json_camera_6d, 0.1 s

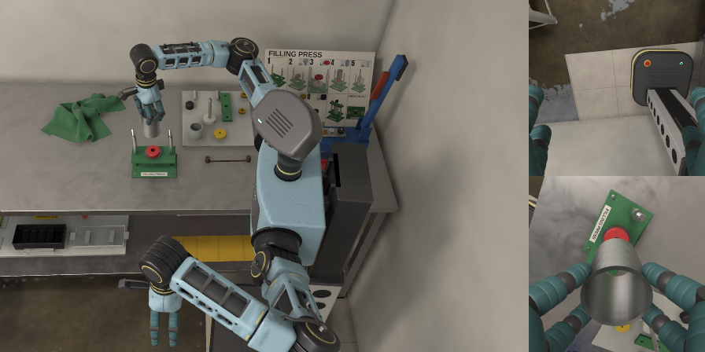R -364 -196 1646, -9 62 78, -55 -69 48, 37, tips 19 -27 130, 19 27 131, -19 26 131, -19 -27 131. L -205 290 1107, -10 62 78, 2 -78 63, 112, tips 19 66 131, 19 -66 131, -19 -66 131, -19 66 131. Base. Camera 1450, 10 -62 -78
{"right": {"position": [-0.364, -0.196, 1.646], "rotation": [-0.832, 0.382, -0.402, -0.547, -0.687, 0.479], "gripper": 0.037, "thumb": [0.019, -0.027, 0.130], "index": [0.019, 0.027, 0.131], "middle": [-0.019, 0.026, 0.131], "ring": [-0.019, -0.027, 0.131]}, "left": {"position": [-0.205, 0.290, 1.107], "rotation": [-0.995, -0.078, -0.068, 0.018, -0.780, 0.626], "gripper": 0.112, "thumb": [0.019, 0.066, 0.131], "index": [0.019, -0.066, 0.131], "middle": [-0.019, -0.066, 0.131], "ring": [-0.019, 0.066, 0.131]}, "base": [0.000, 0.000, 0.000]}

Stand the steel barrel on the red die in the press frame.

{"right": {"position": [-0.370, -0.166, 1.682], "rotation": [-0.831, 0.378, -0.409, -0.548, -0.688, 0.476], "gripper": 0.023, "thumb": [0.018, -0.004, 0.121], "index": [0.019, -0.010, 0.114], "middle": [-0.019, -0.009, 0.115], "ring": [-0.019, 0.010, 0.114]}, "left": {"position": [-0.204, 0.289, 1.107], "rotation": [-0.995, -0.079, -0.069, 0.018, -0.780, 0.625], "gripper": 0.112, "thumb": [0.019, 0.066, 0.131], "index": [0.019, -0.066, 0.131], "middle": [-0.019, -0.066, 0.131], "ring": [-0.019, 0.066, 0.131]}, "base": [0.000, 0.000, 0.000]}
